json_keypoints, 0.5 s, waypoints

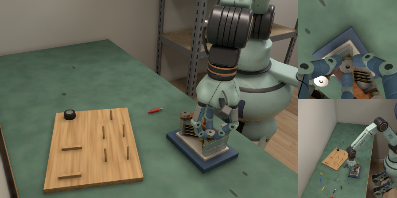R 421 180 99, -1 0 -100, 24 -97 0, 19, tips 0 -17 147, 15 9 147, -16 8 146. Base. Camera 890 457 497, -59 -62 -52, -74 67 3
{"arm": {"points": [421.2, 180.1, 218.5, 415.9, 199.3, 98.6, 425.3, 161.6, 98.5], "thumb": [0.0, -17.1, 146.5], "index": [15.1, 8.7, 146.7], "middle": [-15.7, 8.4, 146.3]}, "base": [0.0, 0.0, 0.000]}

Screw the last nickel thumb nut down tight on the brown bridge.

{"arm": {"points": [421.1, 180.8, 219.6, 430.5, 188.0, 99.5, 411.4, 173.2, 99.6], "thumb": [0.0, -8.1, 142.5], "index": [3.2, 2.8, 140.8], "middle": [-5.3, 2.2, 140.6]}, "base": [-0.1, 0.2, 0.000]}
